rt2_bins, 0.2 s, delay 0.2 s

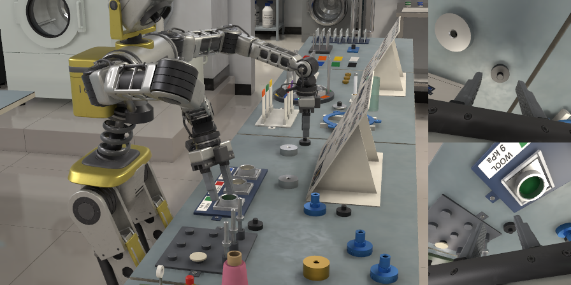R 326 -176 893, 31 -18 -93, 43 90 -3, 50. L 435 443 871, 0 0 -100, -21 98 0, 60. Base. Camera 768 -1701 1567, -27 91 -32, 96 28 -2

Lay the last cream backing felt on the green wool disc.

0 129 93 128 134 140 138 139 128 128 128 128 128 128 116 128 128 128
